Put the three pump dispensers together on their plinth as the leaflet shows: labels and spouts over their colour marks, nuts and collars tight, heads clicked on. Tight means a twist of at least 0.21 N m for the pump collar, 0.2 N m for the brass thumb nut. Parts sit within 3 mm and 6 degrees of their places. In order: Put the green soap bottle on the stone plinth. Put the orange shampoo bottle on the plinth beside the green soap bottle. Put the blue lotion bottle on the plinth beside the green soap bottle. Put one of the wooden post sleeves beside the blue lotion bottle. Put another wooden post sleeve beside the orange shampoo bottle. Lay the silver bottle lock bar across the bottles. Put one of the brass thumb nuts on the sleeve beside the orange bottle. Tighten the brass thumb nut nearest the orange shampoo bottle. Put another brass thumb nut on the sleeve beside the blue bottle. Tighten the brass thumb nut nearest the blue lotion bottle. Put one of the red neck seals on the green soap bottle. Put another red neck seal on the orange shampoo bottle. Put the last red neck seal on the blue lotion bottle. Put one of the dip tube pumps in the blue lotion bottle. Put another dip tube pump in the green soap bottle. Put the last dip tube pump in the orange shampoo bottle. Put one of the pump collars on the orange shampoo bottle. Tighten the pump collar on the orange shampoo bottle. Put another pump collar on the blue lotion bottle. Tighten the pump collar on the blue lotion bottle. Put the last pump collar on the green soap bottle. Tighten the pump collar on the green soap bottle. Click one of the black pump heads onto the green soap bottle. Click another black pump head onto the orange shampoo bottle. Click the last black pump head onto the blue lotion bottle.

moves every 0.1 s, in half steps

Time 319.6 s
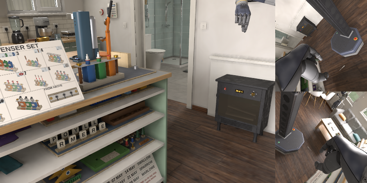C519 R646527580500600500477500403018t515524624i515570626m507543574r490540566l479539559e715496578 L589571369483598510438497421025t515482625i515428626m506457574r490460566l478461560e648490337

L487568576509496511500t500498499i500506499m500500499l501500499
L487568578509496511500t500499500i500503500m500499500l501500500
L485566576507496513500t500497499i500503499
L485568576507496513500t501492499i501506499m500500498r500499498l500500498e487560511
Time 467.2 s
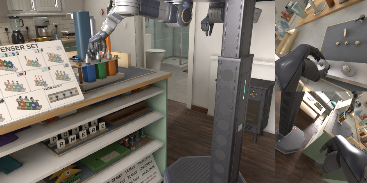C519 R626540677500600500432500426018t515524624i515570626m507543574r490540566l479539559e685509641 L445553560500600499598500482025t516472624i524432625m506434625r490459561l479460555e490492481

L500500498502588500500t500481494i499510498m499509497r500500497l500500498e551510447
L500500500502584500500t500483495i499509498m500508497l500500498
L502500500502580500500t499484496i499508498r500499497l500500498e527526471
L502500500502578500500t499485496m500507498l500499498
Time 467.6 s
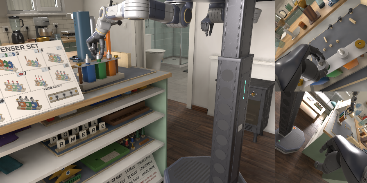C519 R626540677500600500432500426018t515524624i515570626m507543574r490540566l479539559e685509642 L445553560500600499570500429025t515473624i524433625m506434625r490459558l479460552e498496472

L500500498502578500500t499486496i499507498e501548492
L500500498500580500500m500506498r499499498
L502500498500584500500t500487497i499506499l500499499e472546523
L502500498500590500500r499499499
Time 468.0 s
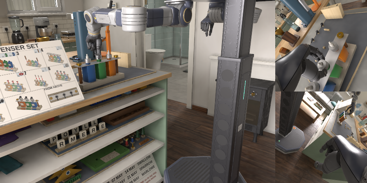C519 R626541677500600500432500426018t515524624i515570626m507543574r490540566l479539559e685509642 L445553560500600500517500401025t515473624i524433625m506434625r490458556l478459551e496506473

L502498500500596502500t500486496r500499499e451532551
L502500500500600500500
L502500498500600500500e443502574
L502500498500600500500t499487497
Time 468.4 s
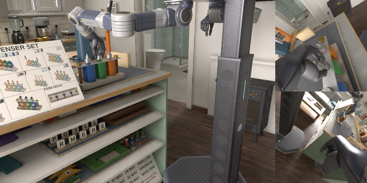C519 R626540677500600500432500426018t515524624i515570626m507543574r490540566l479539559e685509642 L445553560500600501446501416025t515473624i524433625m506433625r490457556l478458551e484511486

L502500498498586500500
L502498498498550500500
L502498498
Le498490502
